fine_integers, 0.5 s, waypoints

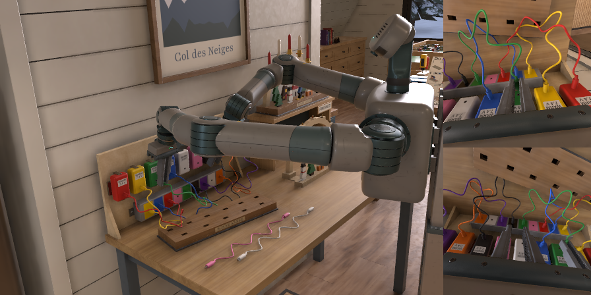R 666 -39 198, 47 -15 -87, 31 95 0, 26. L 804 105 158, 25 -8 -97, 31 95 0, 11. Base. Camera -25 1363 784, 40 -86 -32, -91 -41 -5
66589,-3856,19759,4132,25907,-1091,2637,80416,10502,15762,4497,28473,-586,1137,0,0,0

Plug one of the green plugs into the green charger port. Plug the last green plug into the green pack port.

66626,-3888,19736,4136,25909,-1094,2637,81798,9838,15911,4495,28474,-583,30,6,-3,-3
